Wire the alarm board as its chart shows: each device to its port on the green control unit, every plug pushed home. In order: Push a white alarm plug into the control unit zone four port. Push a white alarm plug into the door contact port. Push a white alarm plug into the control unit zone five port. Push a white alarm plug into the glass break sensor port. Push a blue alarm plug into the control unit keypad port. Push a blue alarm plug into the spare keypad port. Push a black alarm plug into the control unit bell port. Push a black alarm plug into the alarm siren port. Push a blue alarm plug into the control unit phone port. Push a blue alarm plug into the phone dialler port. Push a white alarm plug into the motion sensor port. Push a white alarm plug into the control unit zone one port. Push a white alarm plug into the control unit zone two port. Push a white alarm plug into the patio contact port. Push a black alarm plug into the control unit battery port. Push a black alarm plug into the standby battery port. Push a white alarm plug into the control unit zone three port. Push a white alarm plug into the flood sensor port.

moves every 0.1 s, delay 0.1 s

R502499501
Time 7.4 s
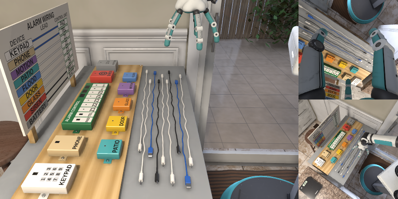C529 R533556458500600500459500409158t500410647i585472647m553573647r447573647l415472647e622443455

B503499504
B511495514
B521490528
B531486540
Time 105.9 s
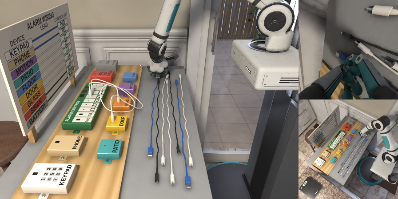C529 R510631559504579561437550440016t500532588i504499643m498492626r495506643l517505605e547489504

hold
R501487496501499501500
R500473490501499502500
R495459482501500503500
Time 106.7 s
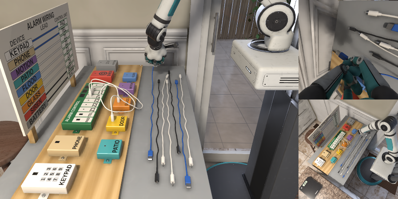C529 R505609548500579562434546441017t500532589i505503642m498492626r493506644l517505605e559474494

R479452469492506505500
R476459464489506504500
R472468459487504503500
R469480456484503501500
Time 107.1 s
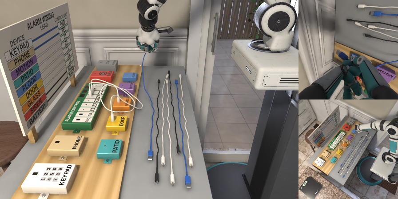C529 R496588533498585553426535442017t500532588i505504642m498492626r492506644l517505605e570466486

R480492472488502500500
R493499491
hold
hold
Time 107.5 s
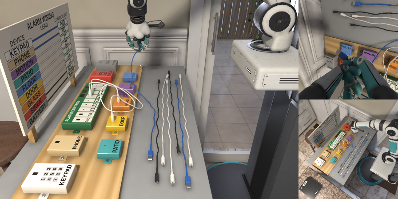C529 R487584521499592540424525440017t500532589i505504642m498492626r492506644l517505605e570466484

hold
R494498490500498501500
R486497477499495501500
R477498464493496500500
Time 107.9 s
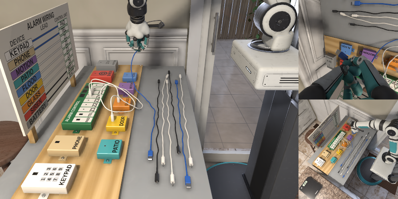C529 R485583517497592539425524438017t500532588i505505642m498492626r492506644l517505605e569467483

R470499455487497499500
R467499452482498499500
R467499452478499499500
R467498453474499500500
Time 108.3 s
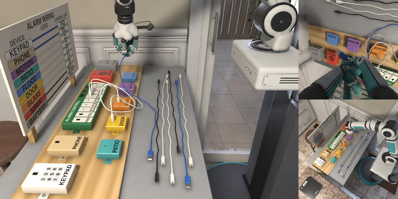C529 R472583497498598520428512432017t500532589i505505642m498492626r492506644l517505605e560472481

R467498452471499500500
R467499453469498501500
R467500453468497503500
R467500453467496505500
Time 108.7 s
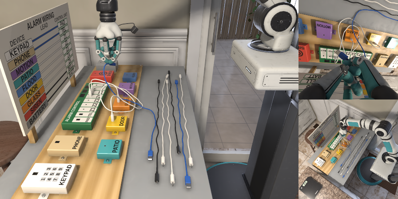C529 R457583474498597477430483431017t500532588i505505642m498492626r492506644l517505605e549481483

R467501453467495506500
R468509455468496506500
R470520458469497506500
R476536466472498505500
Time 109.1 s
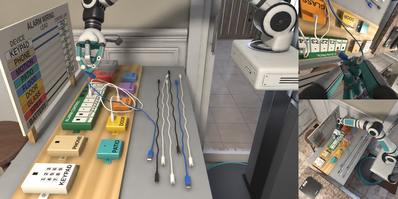C529 R444585454495580440436452440017t500532589i505505642m498492626r492506644l517505605e540493484

R483547476476500504500
R489544485484501502500
R494534491492501501500
R498520495496500501500
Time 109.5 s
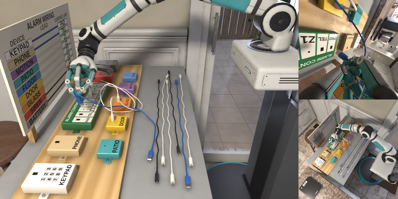C529 R435602442494556417439432459017t500532588i505505642m498492626r492506644l517505605e528516486

R500509499
R500502501
hold
hold
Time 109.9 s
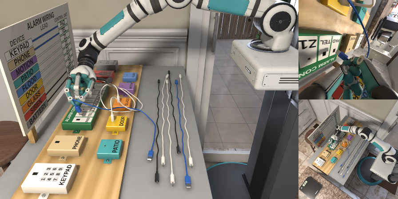C529 R434608440493553416440430461017t500532588i505505642m498492626r492506644l517505605e526522486

hold
R502500501498500503500
R502501501495500506500
R502502502492500510500
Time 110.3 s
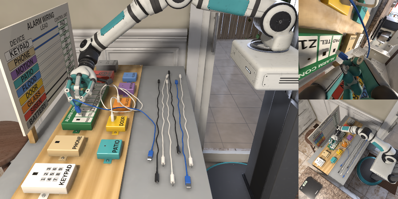C529 R434608440492551414442428462017t500532588i505505642m498492626r492506644l517505605e526522486

R503503502490501513500
R502503502491502512500
R502502501494501509500
R502501501497501505500
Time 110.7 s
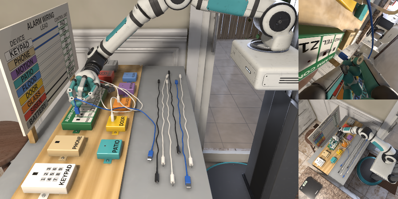C529 R434609440483538409455415473017t500532588i505505642m498492626r492506644l517505605e526524488

R501499501498501502500
R501499501499500501500
hold
hold
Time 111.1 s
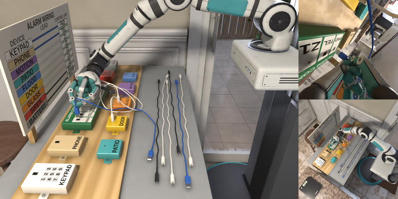C529 R434610440481535408458413476017t500532589i505505642m498492626r492506644l517505604e526524488

hold
R501499499502500499500
R501499498505499498500
R500499497507498498500
R500499497509498497500
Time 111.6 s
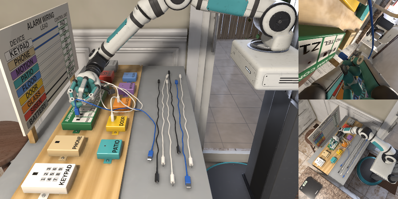C529 R434610440482538409456414472017t500532588i505505642m498492626r492506644l517505605e526523488

R500499497509499497500
R501500498506499498500
R500503499503499499500
R499504499
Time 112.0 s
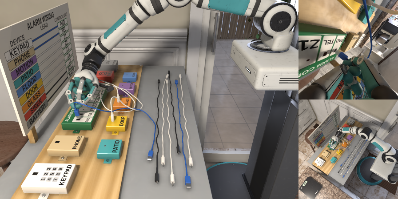C529 R434611438486549414454420462017t500532589i505505642m498492626r492506644l517505604e526521485

R501504501502501500500
R502502504504503500500
R503501504506503499500
R503502503508503499500
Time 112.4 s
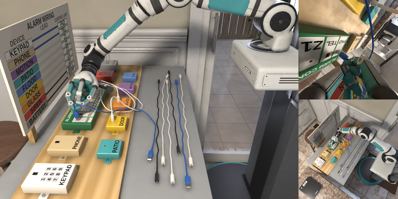C529 R434613439485553416453422459017t500532588i505505642m498492626r493507644l517505605e527520485

R502502501511503499500
R501500500513503499500
R502501499514502499500
R502500499513502499500
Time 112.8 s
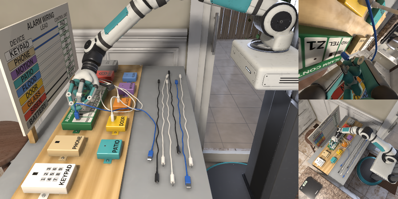C529 R434613440482565426450429450018t500532589i505506642m497492626r493508644l517505605e529514482

R502500500508502499500
hold
hold
hold
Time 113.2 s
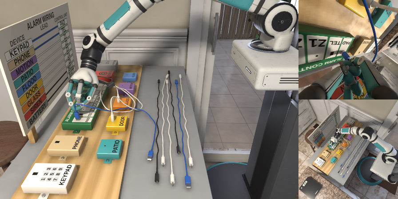C529 R434613439481573434448436443017t500532588i505507641m497492626r493508644l517505605e530509479

R500501501500492500500
R499501501500486500500
R501502501500497500500
R504501500500511500500
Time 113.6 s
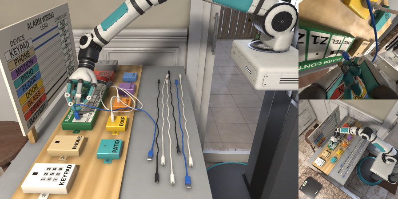C529 R434613440488573433455436438018t500532589i505507641m497492626r493508644l517505605e528514480

R506501499501517499500
R504501499501516499500
R502501500500503500500
R500501501500490500500
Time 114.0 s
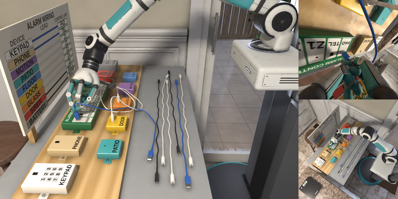C529 R434613439475573437443436448018t500532588i505507641m497492626r493508644l517505605e532506479

R500501502500490500500
hold
hold
hold
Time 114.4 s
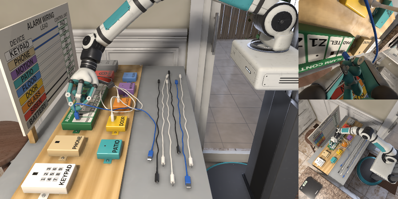C529 R434613440481573435449436443018t500532588i505507641m497492626r493508644l517505605e530509479

hold
R501498501
R501496501499500500500
R501494501494499499500
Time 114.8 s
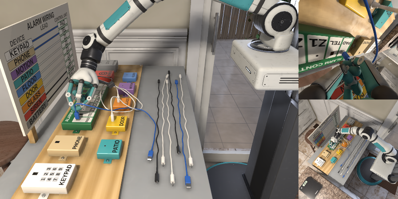C529 R434613440481573435449436443018t500532589i505506641m497492626r493508644l517505604e530509479

R502493502489498499500
R501494503485497500500
R501496503484497501500
R502499503484497501500
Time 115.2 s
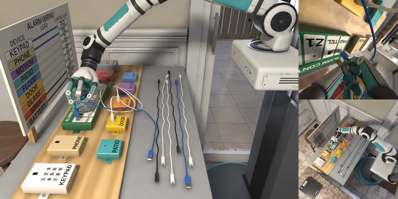C529 R434611440483564425450429451017t500532588i505506641m497492626r492506644l517505605e529513483

R501498503484497502500
R501498502488498502500
hold
Ri487507489
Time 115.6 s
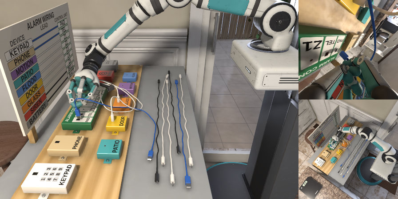C529 R434610440486546412453419465017t500532589i505506641m497492626r492506644l517505604e526522487

hold
R501499501
R501499501501500500500
R501498500503500501500
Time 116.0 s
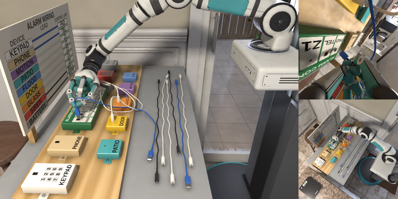C529 R434610440486545412453418466017t500532588i505506641m497492626r492506644l517505605e526522487

R502498499506501503500
R502498498509502504500
R502497498510501504500
R501497498509501504500
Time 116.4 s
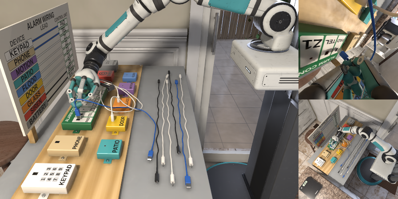C529 R434610440483552416455420460017t500532589i505506641m497492626r492506644l517505605e528517485

R501499498506501503500
R500502498
R499504500501500500500
R500504502502501500500
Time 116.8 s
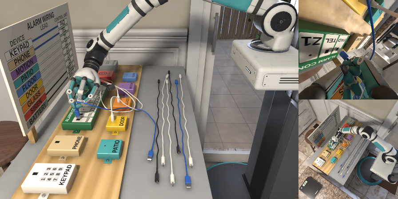C529 R434611438480558421458422453017t500532588i505506641m497492626r492506644l517505605e529513483

R502503503504503500500
R503501503506503500500
R503502502509503500500
R503503500512504499500
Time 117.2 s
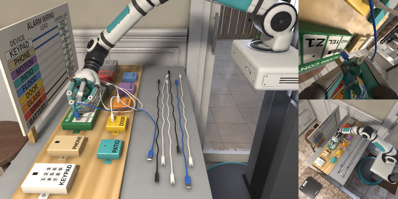C529 R434612439477563425457425450017t500532589i505506641m497492626r492507644l517505605e530511482

R502502499511504499500
R501501500507502499500
hold
hold
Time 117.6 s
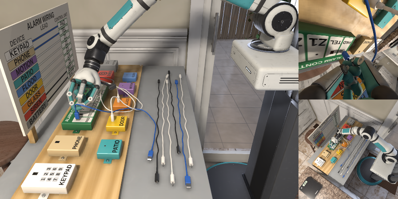C529 R434613439475573436454433442017t500532588i505507641m497492626r493507644l517505605e532506479

R501502501
R501504501
R502507502
R502509502
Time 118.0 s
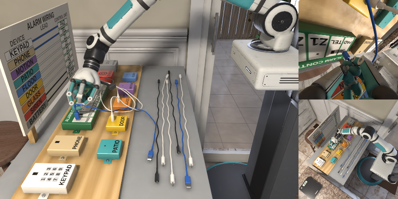C529 R434613440475573436454433442018t500532588i505507641m497493626r493508644l517505605e531506479

R503510501
R503510500
R502506500
R502506500
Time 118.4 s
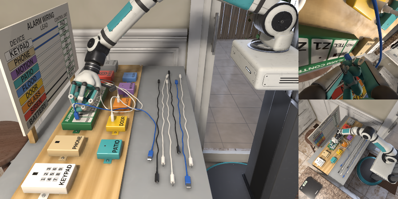C529 R434616440475573436454433442013t500532588i505510640m496493626r496500639l517505604e531507479

hold
hold
R501499500500500500500
hold
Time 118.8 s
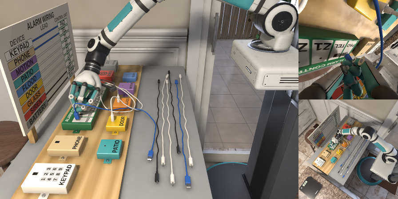C529 R434616441475573436454433442013t500532588i505510640m496493626r497500639l517505604e531508479

R501500500
hold
hold
Ri492497497r503500501
Ri508486506r494513508
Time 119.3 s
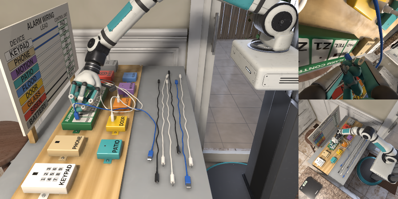C529 R434616441474573436454433442013t500532588i505510640m496493626r497500639l517505604e531507479

Ri508486505
Ri507484505
Ri509484505r495514505
Ri511483507r496516506
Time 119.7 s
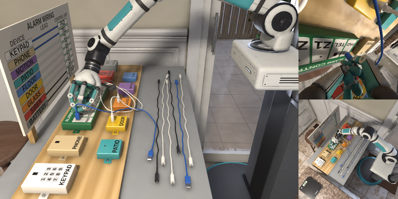C529 R434615441474573436454433442017t500532588i511506642m497493626r492507644l517505604e531507480

Ri513482509r497519507
Ri513482508r498507503
Ri513482508r500496499
Ri514482507r501492497
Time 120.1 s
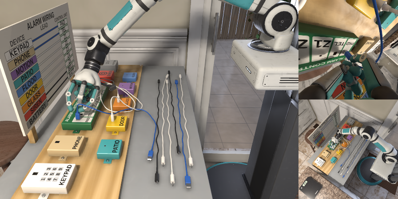C529 R434615441474572436454433442027t500532589i513503644m497492626r489522650l517505604e531507480

Ri514481507r502493497
hold
Ri511482506
R500497500498500498500i496501499r500498499
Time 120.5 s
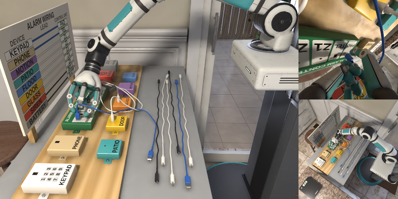C529 R434616440475573436454433442022t500532588i525486650m497492626r490515647l517505604e531508479

R501495501496500496500i491508497r501497499
R500496502494500493500i491509497
R499496502492499490500i494506498r500499500
R498496500492498489500r500501501
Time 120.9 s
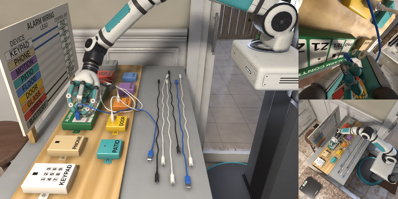C529 R434615440483569430447434447021t500532589i517493648m497492626r491512646l517505604e529513481

R498497499493498489500i499502499
R499499498494498491500r500501500
R500499499496498494500
R500499499497499496500
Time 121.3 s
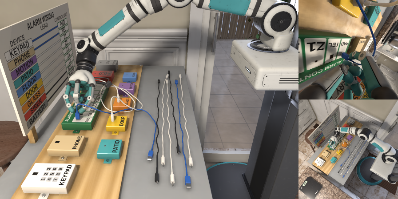C529 R433614439493565425440437451021t500532588i516495647m497492626r491513647l517505604e526521482

hold
hold
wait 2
Ri492502500r505493499
Ri484505490m492492486r510486490
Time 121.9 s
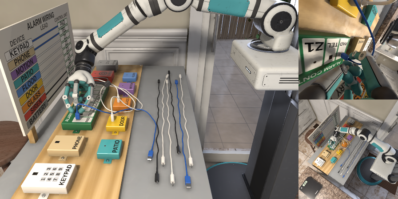C529 R433614439495564423438438452022t500532589i516495647m497492626r491513646l517505604e525524483

Ri484505490r510486490
Ri484505489r510487489
Ri485507489r510488489
Rr511488489
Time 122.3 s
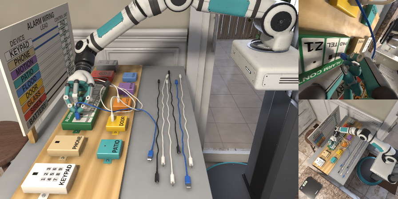C529 R433614439495564423438438452017t500532589i509496644m497492626r494507644l517505604e525524483

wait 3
R501503502
R501506502
R502508502
R502510502
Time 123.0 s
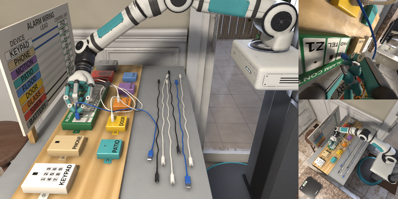C529 R433615439495564423439437452017t500532588i510498645m497492626r495508644l517505605e525525483

R502510501
R503511501i482503488
R502509501
R503510501r508484488
